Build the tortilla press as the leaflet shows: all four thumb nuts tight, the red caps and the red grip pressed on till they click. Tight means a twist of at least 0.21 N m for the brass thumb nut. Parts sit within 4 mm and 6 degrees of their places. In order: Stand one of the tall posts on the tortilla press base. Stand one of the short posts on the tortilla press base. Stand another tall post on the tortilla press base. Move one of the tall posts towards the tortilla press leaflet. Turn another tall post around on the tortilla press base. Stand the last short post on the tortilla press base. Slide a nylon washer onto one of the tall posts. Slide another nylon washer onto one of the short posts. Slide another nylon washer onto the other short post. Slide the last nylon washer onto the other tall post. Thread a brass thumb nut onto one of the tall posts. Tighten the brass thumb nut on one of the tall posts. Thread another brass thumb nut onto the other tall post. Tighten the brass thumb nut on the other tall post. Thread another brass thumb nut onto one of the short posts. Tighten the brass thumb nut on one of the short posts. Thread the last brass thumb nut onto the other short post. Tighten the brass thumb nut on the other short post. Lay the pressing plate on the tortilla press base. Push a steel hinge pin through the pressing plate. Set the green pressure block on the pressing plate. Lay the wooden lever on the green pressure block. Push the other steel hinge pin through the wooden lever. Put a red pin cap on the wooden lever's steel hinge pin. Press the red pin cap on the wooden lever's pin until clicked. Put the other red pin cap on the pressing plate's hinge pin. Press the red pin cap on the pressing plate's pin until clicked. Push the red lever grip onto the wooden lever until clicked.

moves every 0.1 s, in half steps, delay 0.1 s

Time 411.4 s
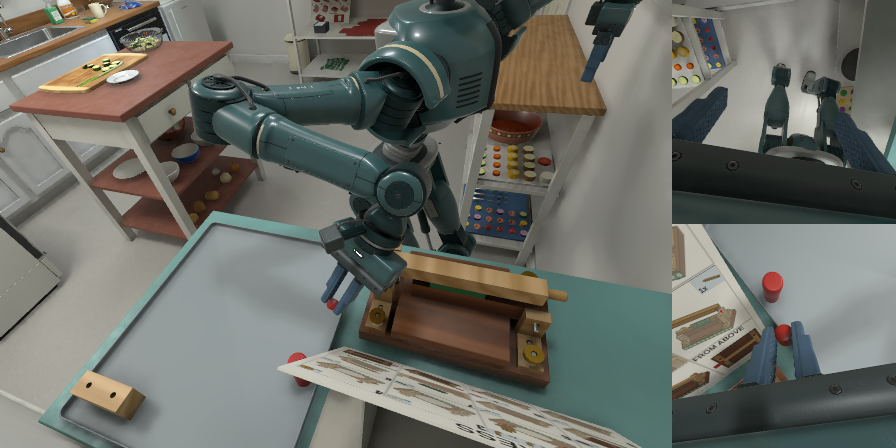C545 R491617320451585480429474565016e454557364 L632585439500600499439500421110e659544507

R589504506526478488500
R589506501524478487500
R591510496523478485500
R596514487524480483500
R597518479523484480500
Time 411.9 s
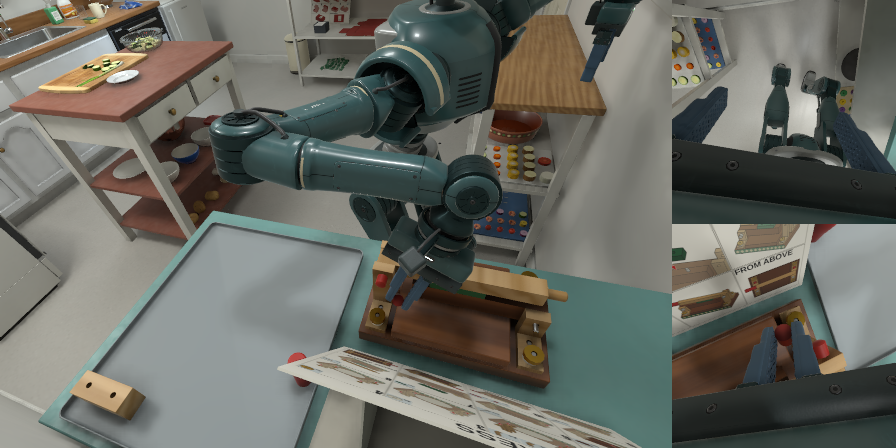C545 R516619320464593493414471542016e466567346 L632585439500600499439500421110e659544507

R598526468518490478500
R595530460515494474500
R595530457513496473500
R593530456511498472500e557532466
R593530456511502472500
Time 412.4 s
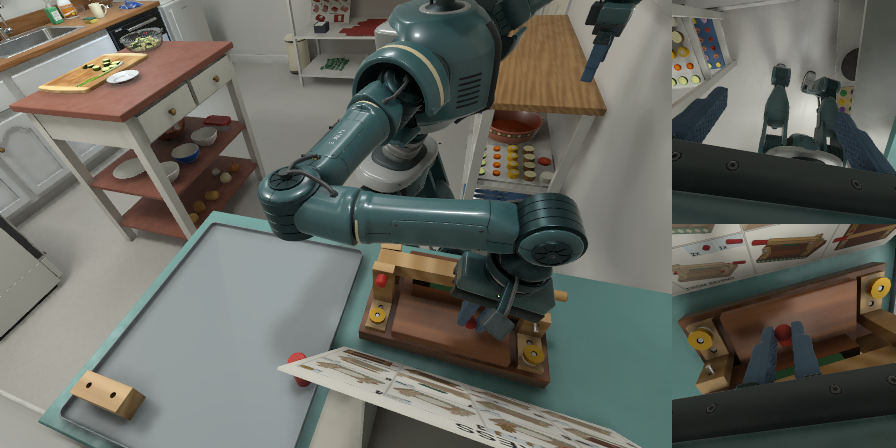C545 R543626311486599508406484531016e483580333 L632585439501600499439500421110e659544507

R590528462511502474500
R572524480508502479500
R548514497504502487500
R522506504
R506502501499500497500
